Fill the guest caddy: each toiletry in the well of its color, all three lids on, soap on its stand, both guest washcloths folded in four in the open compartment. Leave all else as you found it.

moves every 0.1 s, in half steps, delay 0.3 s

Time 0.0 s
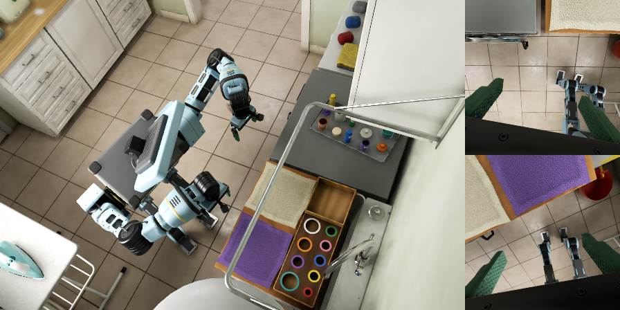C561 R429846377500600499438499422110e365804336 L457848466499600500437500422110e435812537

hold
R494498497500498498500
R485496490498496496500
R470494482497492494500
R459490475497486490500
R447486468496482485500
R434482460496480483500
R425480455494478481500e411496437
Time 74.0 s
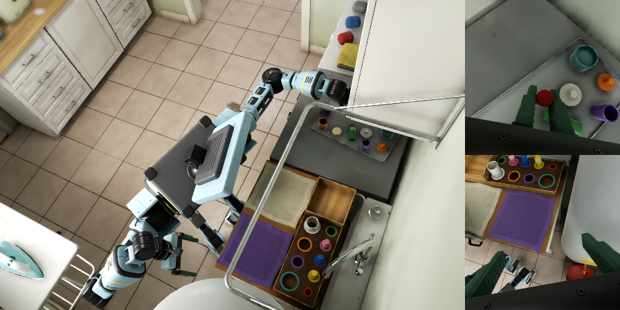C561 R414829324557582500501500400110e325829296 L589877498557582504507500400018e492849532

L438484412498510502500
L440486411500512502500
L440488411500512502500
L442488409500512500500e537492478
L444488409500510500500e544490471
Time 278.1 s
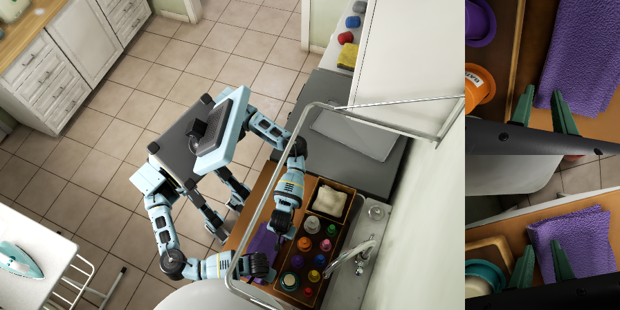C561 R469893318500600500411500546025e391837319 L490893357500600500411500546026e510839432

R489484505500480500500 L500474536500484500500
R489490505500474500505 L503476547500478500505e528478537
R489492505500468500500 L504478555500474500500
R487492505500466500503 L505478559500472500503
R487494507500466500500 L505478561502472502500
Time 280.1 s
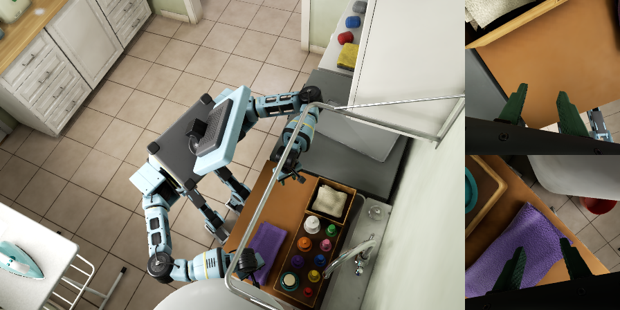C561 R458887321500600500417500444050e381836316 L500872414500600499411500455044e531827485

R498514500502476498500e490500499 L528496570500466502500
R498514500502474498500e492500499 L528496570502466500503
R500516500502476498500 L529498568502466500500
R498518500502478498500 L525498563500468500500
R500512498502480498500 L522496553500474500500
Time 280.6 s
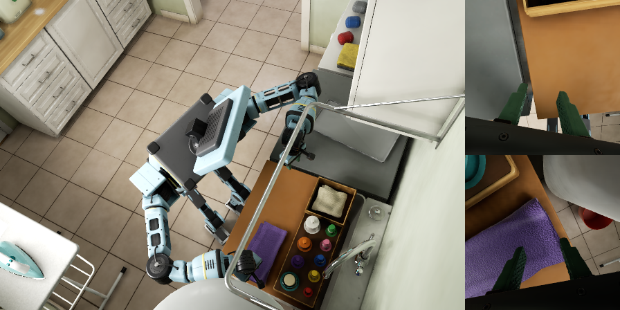C561 R457890321501600501434502425050e379837315 L507870431500600499427500432044e529829506

R500510500500484498500 L517498542502478500500
R500508500500490500500 L512500532502484500500
R498504500502492500500 L508500521500490500500
R500502500 L505500511
hold
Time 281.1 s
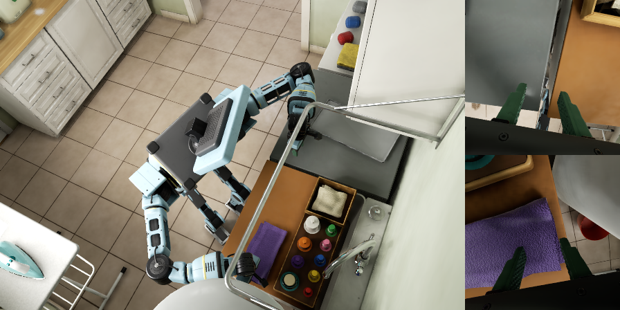C561 R457894321502600503453504412050e378839315 L514870449500600500451500413047e524833523

hold
hold
R500508502
R501516506
R501520506
R500518502
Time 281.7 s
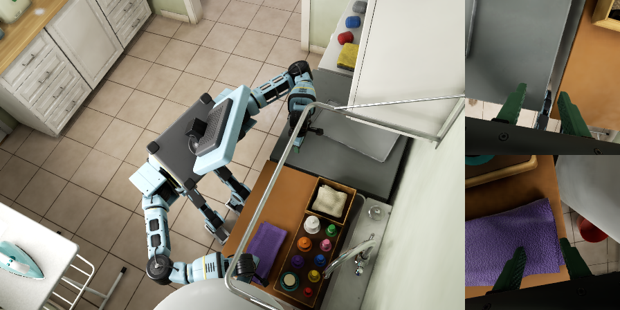C561 R457894321502600504456505410050e378840315 L515870452500600500455500411047e523834526

R500514500
R500510500
R500508500
R500508500500500500496
R502508502
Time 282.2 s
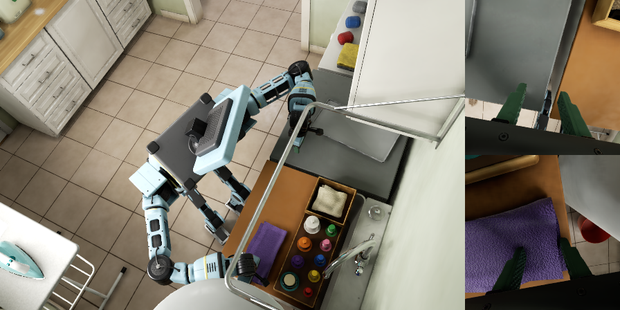C561 R457898322502600504456505410050e379842315 L515870452500600500455500411047e523834526

R502508504502500500494
R501508506
R502508504502500500495
R503508506
R501508506502500498495
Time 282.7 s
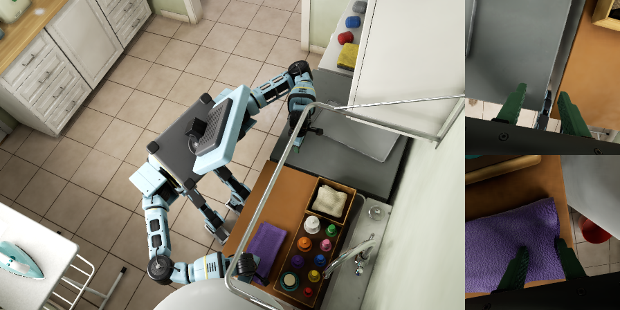C561 R457898322503600505456506411041e379842315 L515870452500600500455500411047e523834526

R503508506
R503508506502500500495
R503508508502500500500
R503508506502500500495
R503508508504500498500
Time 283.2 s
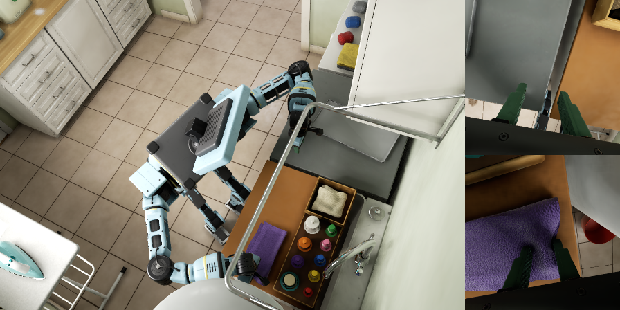C561 R458898323504600506456507411032e379842315 L515870452500600500455500411047e523834526

R503508506504500498495
R503508508504500498500
R503508506504500498494
R503508508
R503508506500500500496
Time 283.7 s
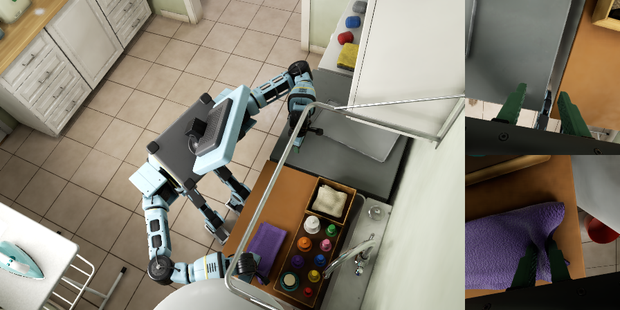C561 R459898325505600509456510411017e379843315 L515869452500600500455500411047e523834526

R503508506
R502508504502498500497
R502508504
hold
hold
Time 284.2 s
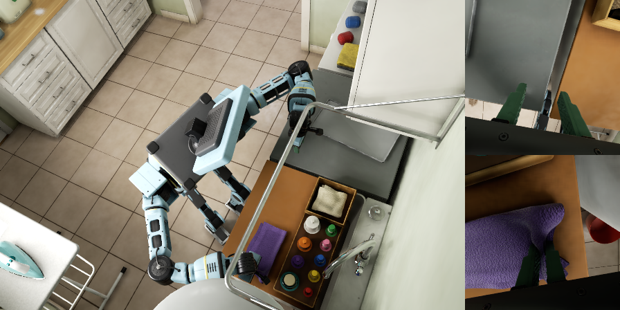C561 R459898325505599509455511411010e379843315 L515869452500600500455500411047e523834526

R503496506498500502497
R503482508494500503500
R505468511491500505500
R507460513491500505500
R508460515489500507497
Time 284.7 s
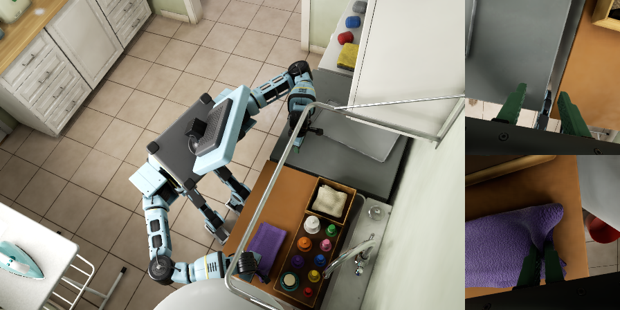C561 R459897326505600509456510411008e379843315 L515870452500600500455500411047e523834526

R510464519487500507500
R513468524487500507500
R513470526487500507500 L500500500
R513476526487500507500e532470516 Le500502500
R513482524487500507500
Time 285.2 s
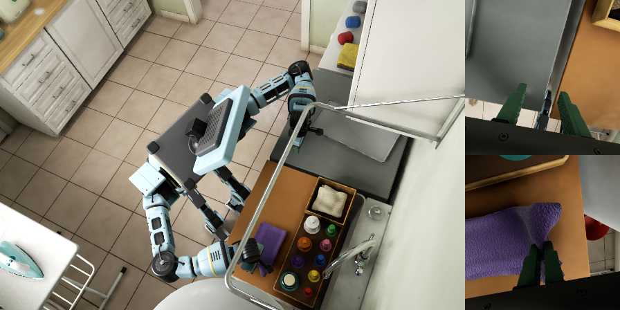C561 R461887330499600498455498411007e385836317 L515869452500600500455500411047e523834526

R511486523487500509500
R512488521485500508500
R512492521485500506500
R511492523487500507500
R511496523487500507500
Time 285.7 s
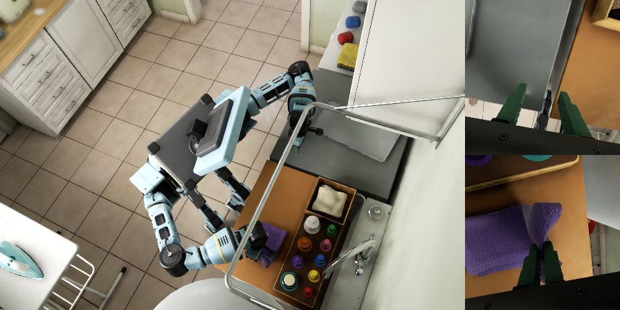C561 R465882337493599486456484412007e394830321 L515869452500600500455500411047e523834526

R512498521485500506500
R510498521485498506500
R510498521487498507500e533478526
R510502519487500509500e531474528
R510504519487500507500e533476530
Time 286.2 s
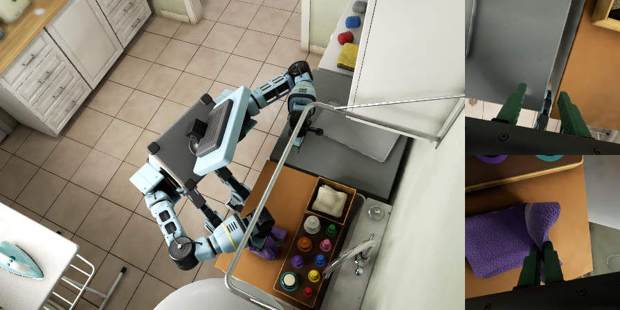C561 R467881342488596474457471414007e403826326 L515869452500600500455500411047e523834526

R510508519487500507500e533482530
R510508519487500507500e533488530
R510508517485500506500e533488532
R508510517485500506500e530484534
R508510519487500507500e532486536
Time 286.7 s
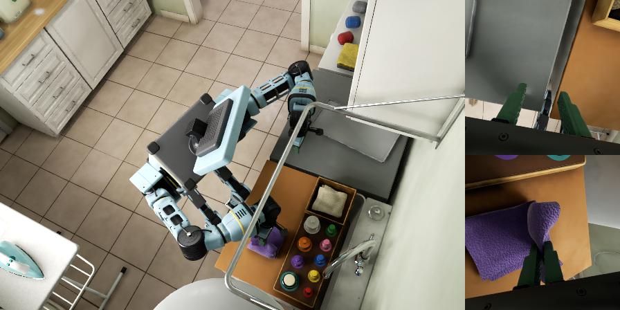C561 R470881348481590461460457419007e412821334 L515869452500600500455500411047e523834526

R508512519487500507500e532492536
R508516517487500509500e532498536
R508516515487498509500e530498536
R508516515487498507500e528502533
R507516513485500506500
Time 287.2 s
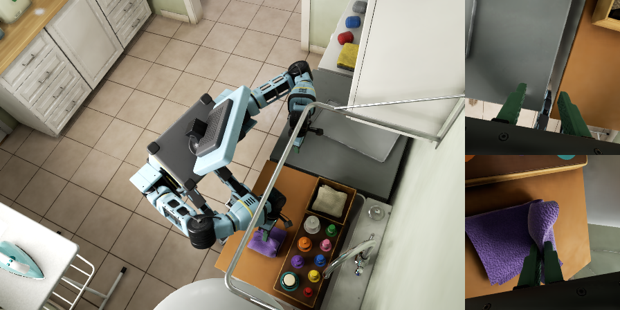C561 R472885353475583450463444426007e420818343 L515870452500600500455500411047e523834526

R506524515487500507500
R508528517489500507500
R507528513489500505500
R505524509492500503500
R502514504
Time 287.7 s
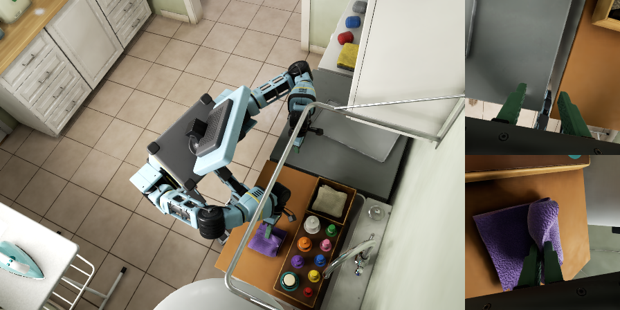C561 R474890357471575440467433433007e428820352 L515869452500600500455500411047e523834526

R500506502498500502500
hold
hold
hold
hold
